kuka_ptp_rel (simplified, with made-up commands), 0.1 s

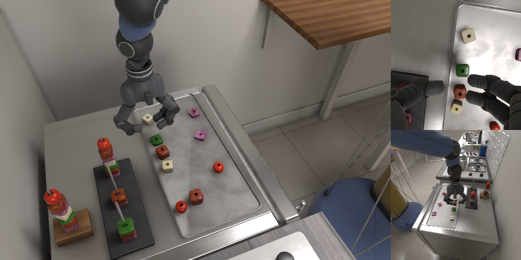R joints 100 26 -123 76 -64 15 -47, 919 -222 932, 1 0 -100, -99 -15 -1, 35, tips 0 -30 159, 15 28 160, -15 28 160. Torso joints 776. Camera 971 361 1548, -20 -64 -74, -95 31 -1

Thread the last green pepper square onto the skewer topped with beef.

PTP_REL {A1 -0.28, A2 0.41, A3 -0.02, A4 0.65, A5 0.27, A6 -0.55, A7 0.22}
GRIP(35.0)
